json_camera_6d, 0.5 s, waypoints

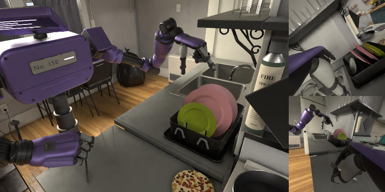R -284 251 845, 27 44 86, 93 -34 -12, 4, tips 29 59 196, 31 100 199, 12 79 110, -18 75 98, -39 73 89. L 323 -161 1086, 28 92 27, -71 1 71, 122, tips 26 19 216, 26 -182 217, 11 -76 130, -17 -71 115, -37 -68 104. Camera 659, -6 -87 -48
{"right": {"position": [-0.284, 0.251, 0.845], "rotation": [-0.234, -0.835, 0.498, 0.934, -0.335, -0.122], "gripper": 0.004, "thumb": [0.029, 0.059, 0.196], "index": [0.031, 0.100, 0.199], "middle": [0.012, 0.079, 0.110], "ring": [-0.018, 0.075, 0.098], "little": [-0.039, 0.073, 0.089]}, "left": {"position": [0.323, -0.161, 1.086], "rotation": [-0.651, 0.387, -0.653, -0.705, 0.011, 0.709], "gripper": 0.122, "thumb": [0.026, 0.019, 0.216], "index": [0.026, -0.182, 0.217], "middle": [0.011, -0.076, 0.130], "ring": [-0.017, -0.071, 0.115], "little": [-0.037, -0.068, 0.104]}}

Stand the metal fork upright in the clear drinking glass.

{"right": {"position": [-0.261, 0.226, 0.777], "rotation": [-0.087, -0.995, 0.038, 0.871, -0.095, -0.481], "gripper": 0.000, "thumb": [0.031, 0.070, 0.192], "index": [0.033, 0.089, 0.193], "middle": [0.012, 0.079, 0.110], "ring": [-0.018, 0.075, 0.098], "little": [-0.038, 0.073, 0.089]}, "left": {"position": [0.323, -0.162, 1.086], "rotation": [-0.650, 0.388, -0.653, -0.705, 0.013, 0.709], "gripper": 0.122, "thumb": [0.026, 0.019, 0.216], "index": [0.026, -0.183, 0.218], "middle": [0.011, -0.077, 0.130], "ring": [-0.017, -0.071, 0.114], "little": [-0.037, -0.068, 0.104]}}
